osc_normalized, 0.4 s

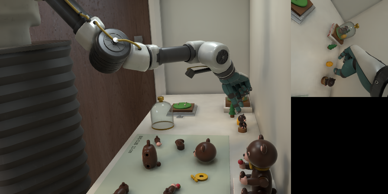R 505 -531 65, 11 -32 -94, 94 34 0, 23, tips 15 21 125, 15 73 125, 6 44 74, -10 40 66, -22 39 60. Base. Camera -344 -1029 371, 64 73 -25, 73 -67 -9

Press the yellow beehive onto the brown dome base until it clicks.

[-0.017, 0.002, -0.179, -0.004, -0.011, -0.001, 0.61, 0.003, 0.030, -0.003, 0.004, -0.020, -0.003, 0.000, 0.000, 0.000, 0.000, 0.000, 0.000, 0.000, 0.000, 0.000, 0.000, 0.000, 0.000]
